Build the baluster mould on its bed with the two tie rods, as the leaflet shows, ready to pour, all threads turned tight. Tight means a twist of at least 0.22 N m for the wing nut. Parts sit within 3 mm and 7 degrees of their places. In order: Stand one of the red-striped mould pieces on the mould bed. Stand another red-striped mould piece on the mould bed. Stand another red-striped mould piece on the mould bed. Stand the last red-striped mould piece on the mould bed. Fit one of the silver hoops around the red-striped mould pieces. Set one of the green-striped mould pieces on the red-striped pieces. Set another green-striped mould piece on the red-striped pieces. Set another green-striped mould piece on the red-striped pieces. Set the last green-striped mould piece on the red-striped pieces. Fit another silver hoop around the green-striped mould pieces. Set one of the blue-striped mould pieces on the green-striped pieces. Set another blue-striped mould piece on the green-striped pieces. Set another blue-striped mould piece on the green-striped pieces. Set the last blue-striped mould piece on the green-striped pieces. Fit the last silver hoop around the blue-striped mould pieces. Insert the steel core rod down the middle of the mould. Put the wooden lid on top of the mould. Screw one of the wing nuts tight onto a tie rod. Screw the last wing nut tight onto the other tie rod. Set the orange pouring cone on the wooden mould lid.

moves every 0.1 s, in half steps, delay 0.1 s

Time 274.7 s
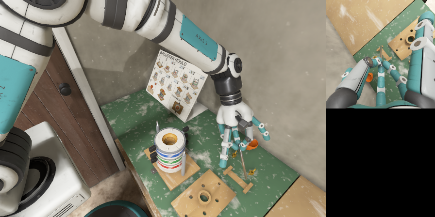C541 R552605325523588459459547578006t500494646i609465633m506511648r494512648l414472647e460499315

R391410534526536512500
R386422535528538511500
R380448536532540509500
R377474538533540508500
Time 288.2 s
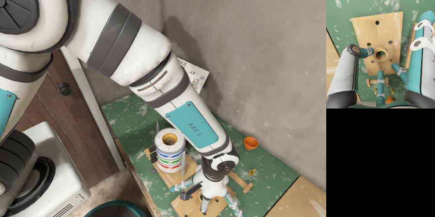C541 R528645303500600500539500592060t500462647i609465633m522531647r478531647l388463629e467501297

hold
hold
R497502501
R496508499
R496520499
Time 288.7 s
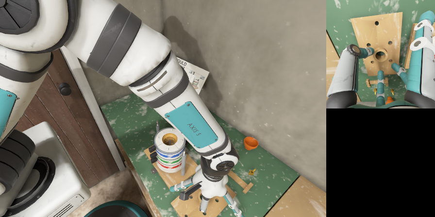C541 R528645303500600500539500592060t500462647i609465633m522531647r478531647l388463629e467501297

R498528499
R498534499
R498532499
R497524498
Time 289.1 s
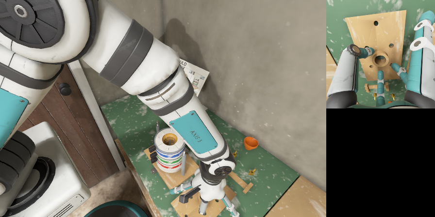C541 R528652303500600500539500592060t500462647i609465633m522531647r478531647l388463629e470504297

R497512498
R497504501
hold
hold
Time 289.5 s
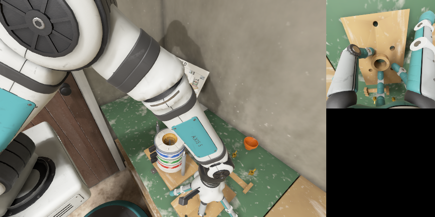C541 R527654303500600500539500592060t500462647i609465633m522531647r478531647l388463629e472506298

R498498499
Rt500503500m499498500r501498500
Rt500506500m497495500r503496500
Rt500506500r503496500
Rt500506500m497495500r503496500
Rt500506500m497496500r503496500
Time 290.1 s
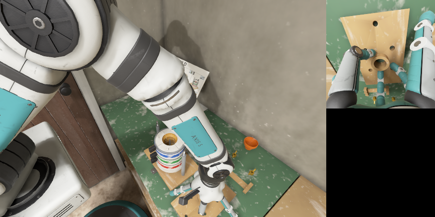C541 R527654303500600500539500592050t500468647i609465633m520527647r480527647l388463629e472506298

Rt500506500m496496500r503496500
Rt500501500m496496500r503496500
Rt500500499m496495500r500499500
Rt500511496i502499498m496494497r505493497l501501501
Rt500520491i499500500m492489493r509488493l504501503
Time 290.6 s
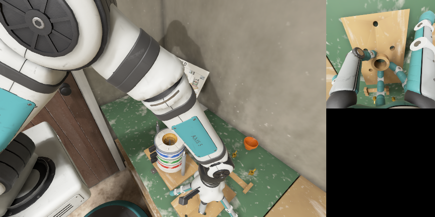C541 R528654303500600500539500592043t500470647i609465633m516522648r482524647l388463629e472506298

Rt500520490i496501503m491488492r510487492l506502506
Rt500517491i495502504m492488493r509487493l506502505
Rt500517492i496501503l506502505
R498490499t500516492i498501501l506502505
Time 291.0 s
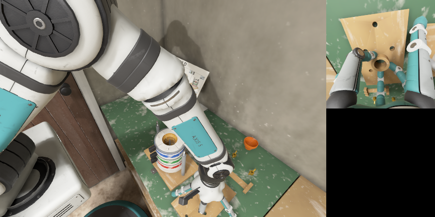C541 R527655303500600500539500592040t500473646i602467639m516522647r483524647l394465635e472506298

R498478499l506502504
R498450499i501500499l506502504
R498424499
R498402499t500517492m491488493r510486493l505502503
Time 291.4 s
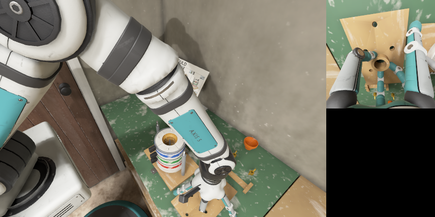C541 R528648303500600500539500592040t500473646i596469643m516522647r483524647l401468640e469503297

R497392501t500519491m489486492r511485492l505502503
R497390501t500522489m488485491r512483491l505502503
R496390502500498500500t500522488m487484490r512482490l504501502
R491392511500488500500t500522488
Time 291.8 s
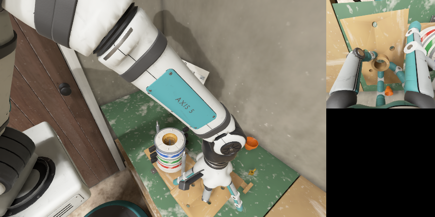C541 R527625303500600500539500592040t500474646i596469643m516522647r483524647l406470643e456493296

R483396522500474500500
R470416542500454500500l502501501
R458440561500438500500
R449468570499428502500
